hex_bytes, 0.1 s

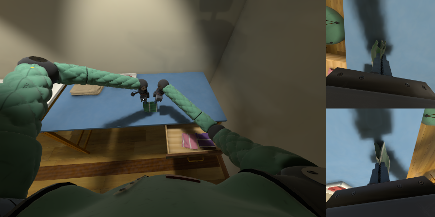R -67 740 645, -34 94 0, 7 3 -100, 3. L -158 739 638, 0 100 3, -7 -3 100, 4. Base. Camera 1668, 0 79 61, 100 0 0

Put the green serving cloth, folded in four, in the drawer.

87F8737AB8178077F8FD976D7917D87E18077FEFFF800800800
